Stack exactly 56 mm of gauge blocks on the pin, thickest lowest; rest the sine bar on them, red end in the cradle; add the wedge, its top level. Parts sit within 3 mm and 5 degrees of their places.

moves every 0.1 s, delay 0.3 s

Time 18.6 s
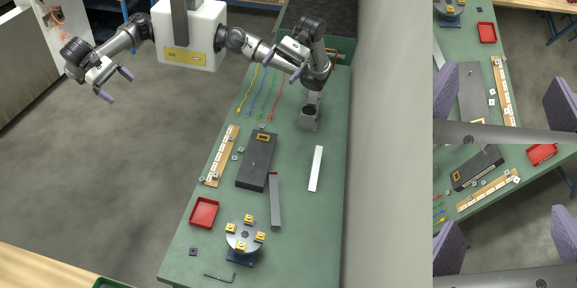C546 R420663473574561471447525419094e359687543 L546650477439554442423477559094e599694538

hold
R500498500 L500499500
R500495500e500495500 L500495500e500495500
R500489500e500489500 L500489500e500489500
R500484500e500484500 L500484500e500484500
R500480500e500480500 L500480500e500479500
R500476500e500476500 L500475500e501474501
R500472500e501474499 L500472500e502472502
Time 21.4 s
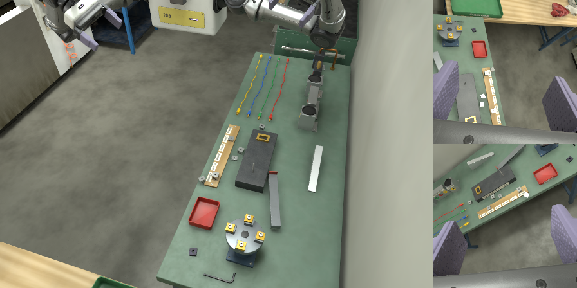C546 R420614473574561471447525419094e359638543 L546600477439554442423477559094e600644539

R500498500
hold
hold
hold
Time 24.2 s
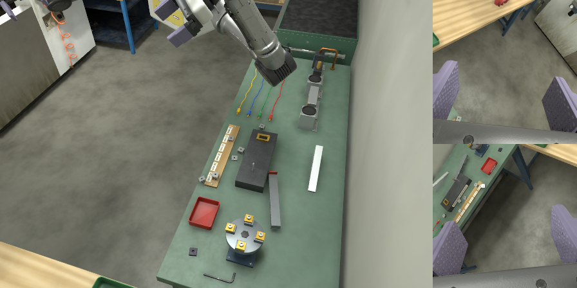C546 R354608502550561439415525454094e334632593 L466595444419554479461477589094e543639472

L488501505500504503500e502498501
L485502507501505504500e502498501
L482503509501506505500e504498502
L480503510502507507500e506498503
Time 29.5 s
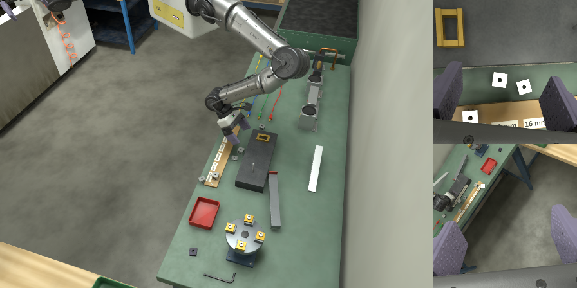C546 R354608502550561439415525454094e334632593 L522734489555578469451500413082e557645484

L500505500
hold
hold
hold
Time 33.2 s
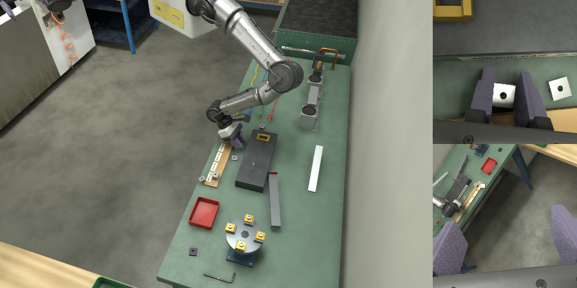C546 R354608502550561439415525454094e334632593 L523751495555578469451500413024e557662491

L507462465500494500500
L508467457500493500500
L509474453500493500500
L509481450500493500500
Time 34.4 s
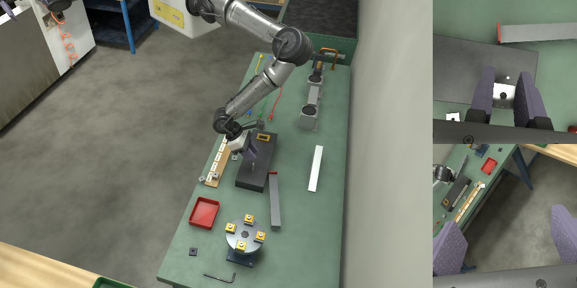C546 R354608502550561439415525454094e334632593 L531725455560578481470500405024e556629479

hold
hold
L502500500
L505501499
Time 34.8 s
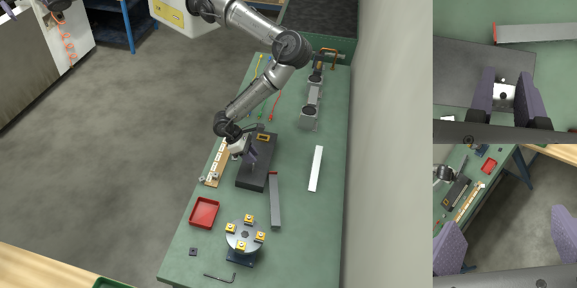C546 R354608502550561439415525454094e334632593 L531727454560578481470500405024e556631480

L508502497
L508502497
L506501498
L504502499
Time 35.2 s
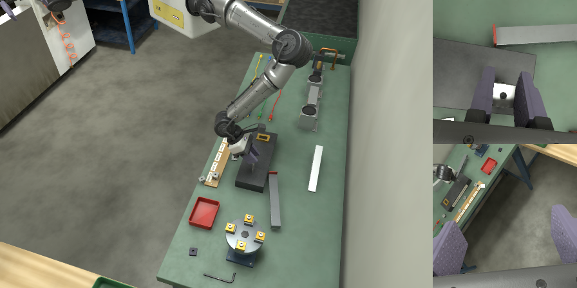C546 R354608502550561439415525454094e334632593 L532727453560578481470500405024e556630480

L502506499
L500510500
L499515500
L500519500
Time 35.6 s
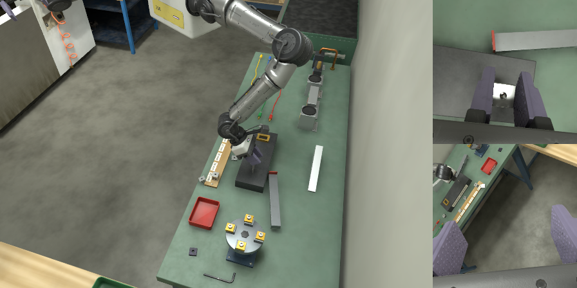C546 R354608502550561439415525454094e334632593 L535728452560578481470500405024e556629480

L500522500
L500521500
L500517500
L500512500
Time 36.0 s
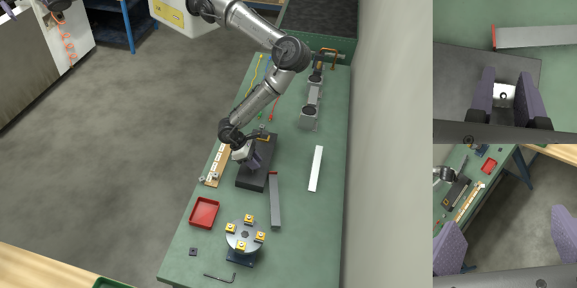C546 R354608502550561439415525454094e334632593 L535735452560578481470500405024e556635480

L500507500
L500504500500500500512
hold
hold
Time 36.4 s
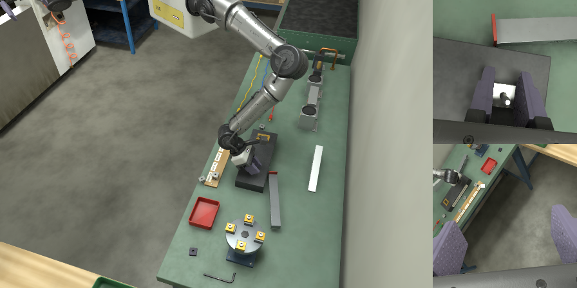C546 R354608502550561439415525454094e334632593 L535741452560578481470500405024e556643482

hold
hold
hold
L500493500
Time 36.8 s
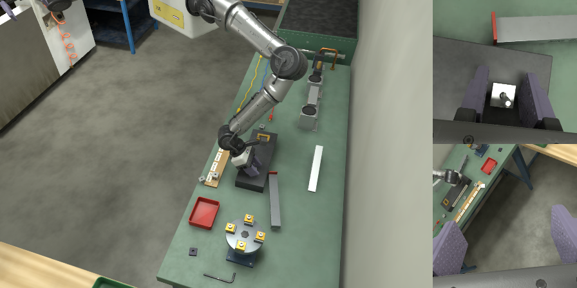C546 R354608502550561439415525454094e334632593 L535742452560578481470500405036e556644482

L500485500
L500473500
L501462501500500500504
L502456507
L504457517
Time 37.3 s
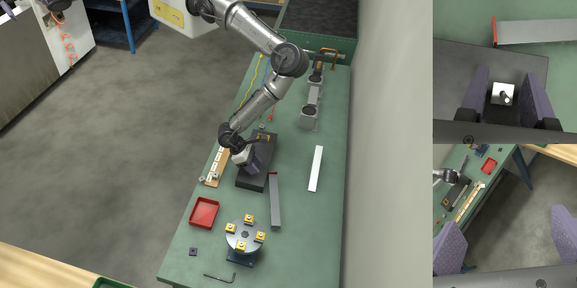C546 R354608502550561439415525454094e334632593 L535739453560578481470500405036e556641482

L508469532501501500500
L510483544501502500500
L512497550
L511505551500502500500
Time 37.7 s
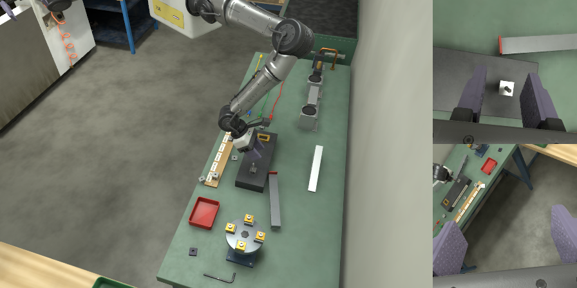C546 R354608502550561439415525454094e334632593 L536721457560578480469500405040e555621479

L511510550
L511513550500502500500
L512516549
L511518548500502500500
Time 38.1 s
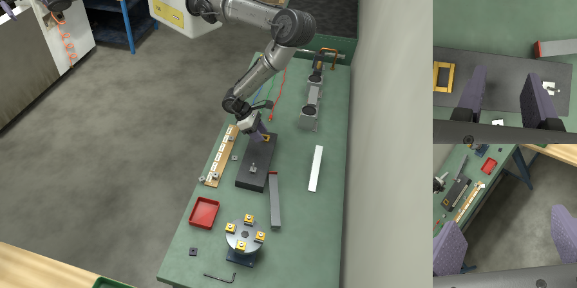C546 R354608502550561439415525454094e334632593 L541720478559578479466500406040e553613479

L511519547
L510520547501502500500
L511522546
L510523544500502500500
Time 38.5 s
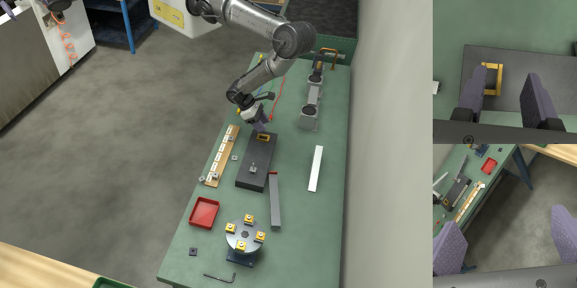C546 R354608502550561439415525454094e334632593 L545726498558578477464500407040e556622480

L509522538
L507519531500501500500
L504514520
L502509511
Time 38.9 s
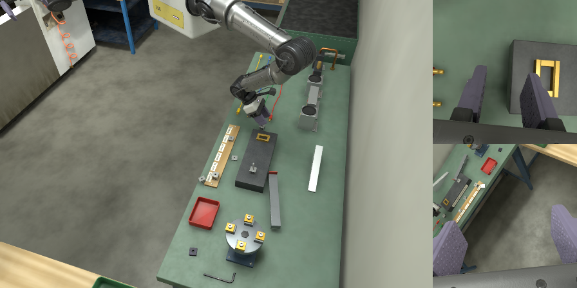C546 R354608502550561439415525454094e334632593 L550736517558578476461500408040e561639485

L501505504
hold
hold
hold
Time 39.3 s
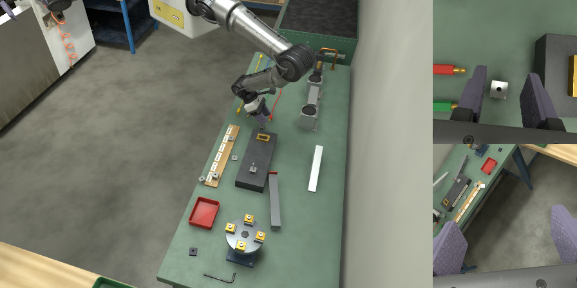C546 R354608502550561439415525454094e334632593 L551741525558578475461500408040e563649491

L500507500
L500514500
L499521501
L499523500
L500519500
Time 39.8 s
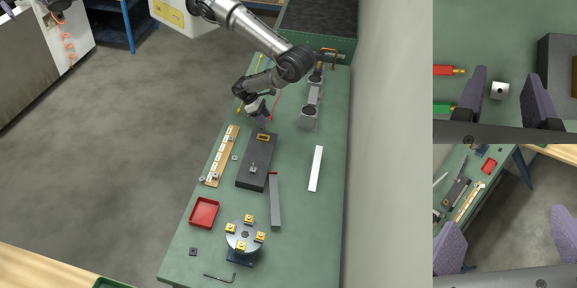C546 R354608502550561439415525454094e334632593 L551742525558578475461500408040e563650491

L500512500
L500505499500501500500
hold
L500500500
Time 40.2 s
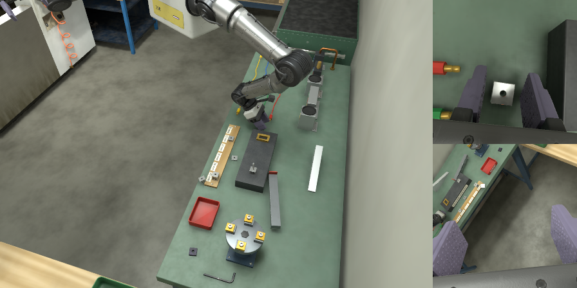C546 R354608502550561439415525454094e334632593 L551751525558578475461500408040e564656495

L500500500500500500472
hold
hold
L500501500
hold
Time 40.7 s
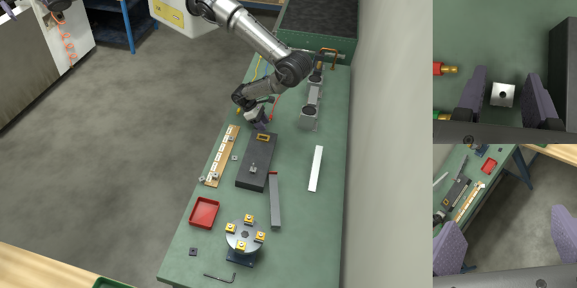C546 R354608502550561439415525454094e334632593 L551752525558578475460500408040e564657495

hold
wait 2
L500494501
L499487499
L498475493500499500500
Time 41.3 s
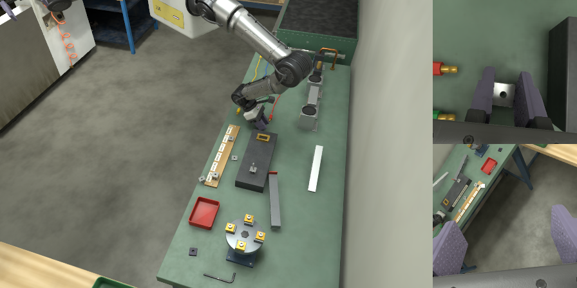C546 R354608502550561439415525454094e334632593 L551752525558578475460500408024e564658495

L497467484
L493466472500499500500
L490470463500498500500
L488475457
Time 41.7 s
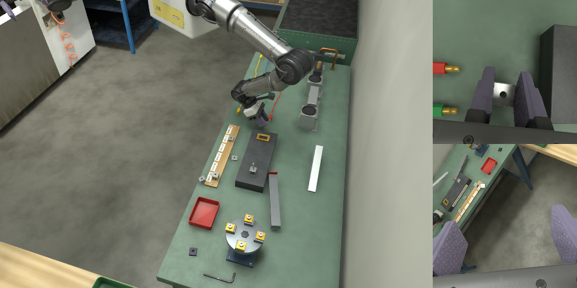C546 R354608502550561439415525454094e334632593 L550745523558578476461500408024e563653493

L487479455500498500500
L487483453500498500500
L486485453500498500500
L486488452499498500500
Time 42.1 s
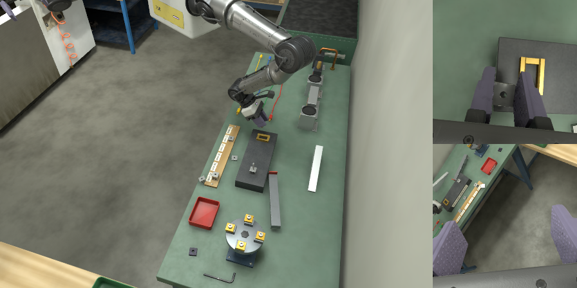C546 R354608502550561439415525454094e334632593 L546733507558578477463500407024e560637484

L486490451499498500500
L486491451500498500500
L486492451
L486495451500499500500
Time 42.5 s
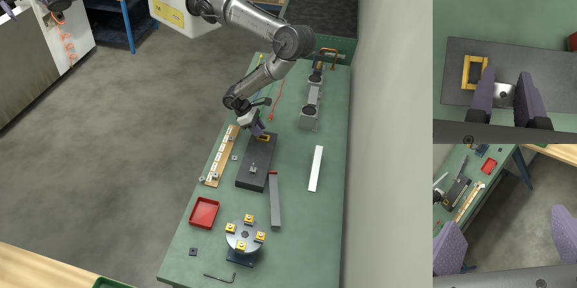C546 R354608502550561439415525454094e334632593 L541727487559578479466500406024e556625480

L486498453500498500500
L488501458
L490504466499499500500
L494506478
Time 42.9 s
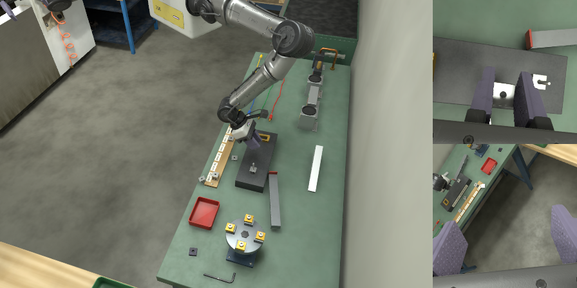C546 R354608502550561439415525454094e334632593 L535724467560578480468501405024e555622479

L496507489
L499504496
hold
hold
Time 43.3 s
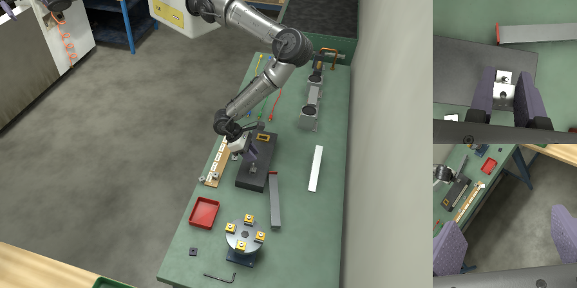C546 R354608502550561439415525454094e334632593 L531726454560578481470500405024e556629480

L500500500
hold
L502501499
L505501498
L508502498
L508502497
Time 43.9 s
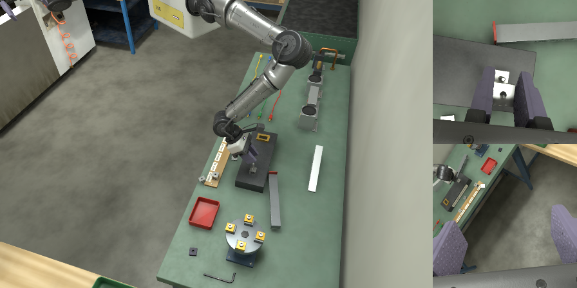C546 R354608502550561439415525454094e334632593 L531727454560578481470500405024e556631480

L506502498
L504502498
L502506499
L501510500
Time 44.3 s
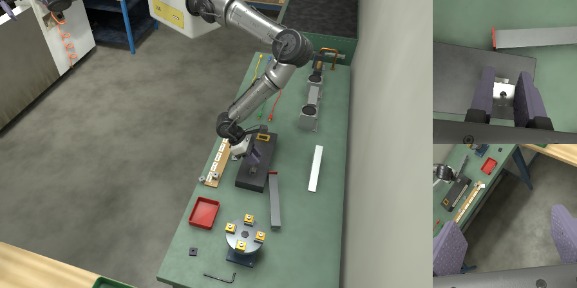C546 R354608502550561439415525454094e334632593 L534728453560578481470500405024e556630480

L500515501
L500518500
L500517500
L500513500
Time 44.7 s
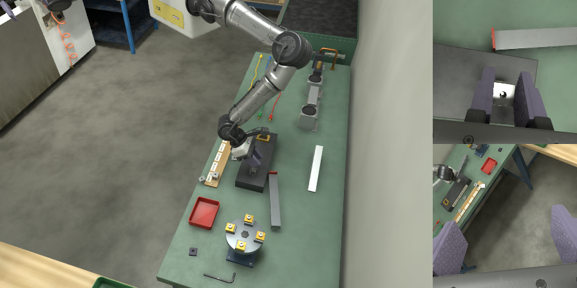C546 R354608502550561439415525454094e334632593 L535731452560578481470500405024e556631480

L500507500
L500503500500500500512
hold
L500501500
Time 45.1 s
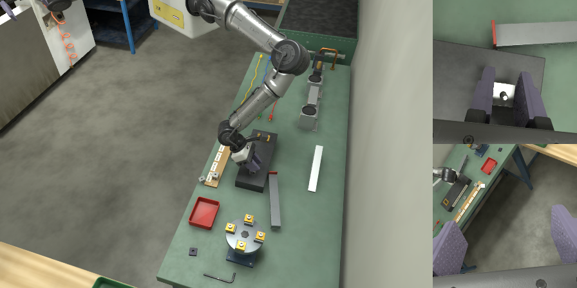C546 R354608502550561439415525454094e334632593 L535737452560578481470500405024e556639481

hold
hold
hold
hold
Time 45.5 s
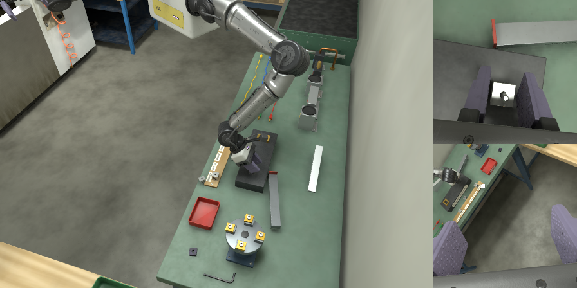C546 R354608502550561439415525454094e334632593 L535738452560578481470500405035e556639481

hold
L500494500
L497488499501501500500
L486485498502505499500
L472488498503511497504
L461493497503518495500
L458499497504523494500
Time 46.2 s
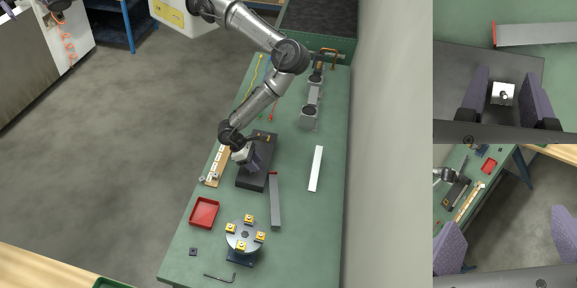C546 R354608502550561439415525454094e334632593 L534735452560578481469500405036e556637481

L458502496504525493500
L458503495504525493500
L457504495503525492500
L457506495503526492500
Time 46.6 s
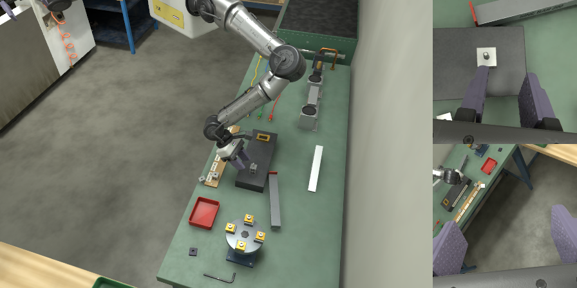C546 R354608502550561439415525454094e334632593 L520732451559575471448507415036e554645481

L457507496502526492500
L459507496501525492500
L463509496500521493500
L468510497500516495500
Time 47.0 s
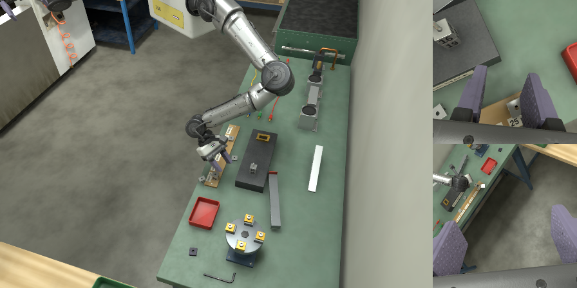C546 R354608502550561439415525454094e334632593 L502734449553571454422519440040e548660481

L477509498500510497500
L487507499
L495504500500501500500
hold
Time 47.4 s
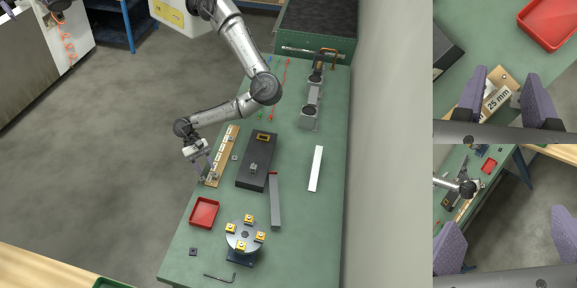C546 R354608502550561439415525454094e334632593 L486737447543567439410528466040e539670481

hold
L501507500
L501515500501501500500
L500522500
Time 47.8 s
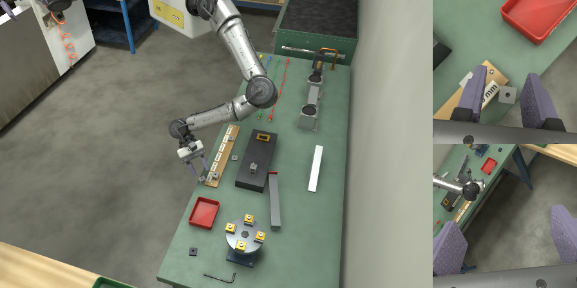C546 R354608502550561439415525454094e334632593 L483739447542566438409529470040e537673482

L500523500
L500519500501500500500
L500513501
hold
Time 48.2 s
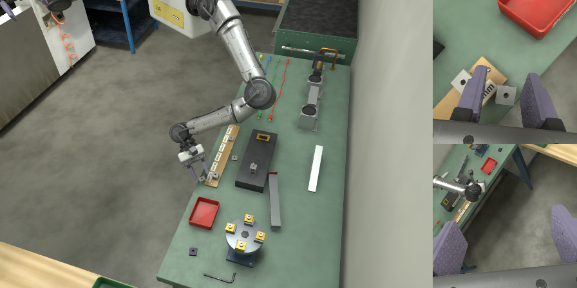C546 R354608502550561439415525454094e334632593 L483746447541567438409529471040e536675483

hold
hold
L500500500500500500472
hold
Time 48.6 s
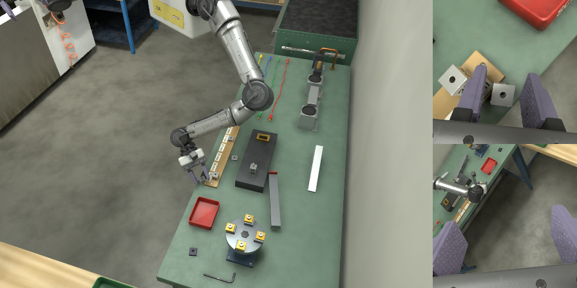C546 R354608502550561439415525454094e334632593 L483750447541567438409529471040e534678484

L500501500
hold
hold
hold
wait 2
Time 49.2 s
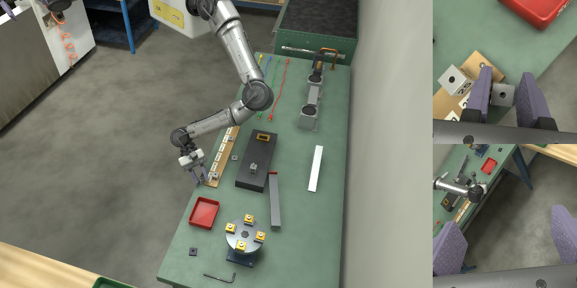C546 R354608502550561439415525454094e334632593 L483750447541567438409529471025e534678484

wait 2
L500493500
L501486500500499500500
L507474500500494502500
L514467501501488504500
L525467503502481507500
